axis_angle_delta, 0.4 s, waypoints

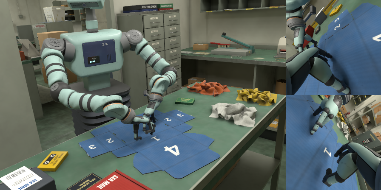R 593 -40 28, 19 12 -98, 8 99 14, 25, tips 13 13 91, 13 65 92, 5 36 62. L 477 51 10, 0 -1 -100, -51 86 -1, 62, tips 13 12 102, 13 -89 104, 5 -36 62. Base. Camera 1354 -488 510, -82 48 -32, 52 85 -7

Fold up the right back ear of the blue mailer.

right position: -3.6 -5.4 2.6; rotation: -0.58 0.49 -0.65 9.3; gripper: 2.5; thumb: 0.0 0.0 0.0; index: 0.0 0.0 0.0; middle: 0.0 0.0 0.0
left position: -0.1 0.1 -0.9; rotation: 0.71 0.53 -0.46 0.6; gripper: 4.7; thumb: -0.2 -0.8 0.1; index: 0.2 1.5 0.3; middle: 0.0 0.0 0.0
base: 0.0 0.0 0.0
